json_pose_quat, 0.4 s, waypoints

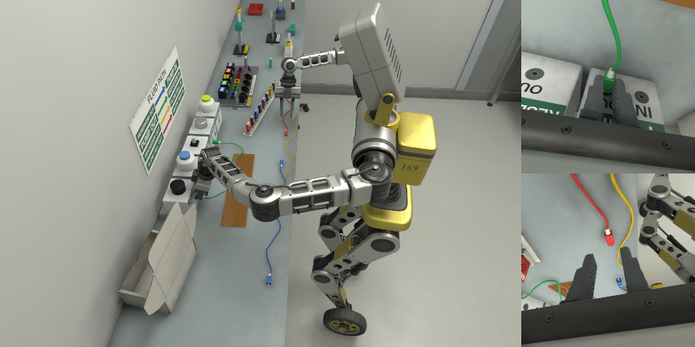R 387 -331 86, -5 42 -91, -99 -14 0, 32. L 610 167 56, 31 3 -95, -14 99 -2, 13. Base. Camera 169 928 1047, 18 -66 -72, -97 -24 -3
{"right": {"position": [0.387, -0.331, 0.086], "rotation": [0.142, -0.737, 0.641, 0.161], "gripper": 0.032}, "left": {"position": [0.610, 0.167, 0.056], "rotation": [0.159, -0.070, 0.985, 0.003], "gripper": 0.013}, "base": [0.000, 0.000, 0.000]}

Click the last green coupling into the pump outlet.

{"right": {"position": [0.390, -0.331, 0.084], "rotation": [0.141, -0.737, 0.641, 0.162]}, "left": {"position": [0.621, 0.169, 0.056], "rotation": [0.176, -0.070, 0.982, -0.001], "gripper": 0.000}}
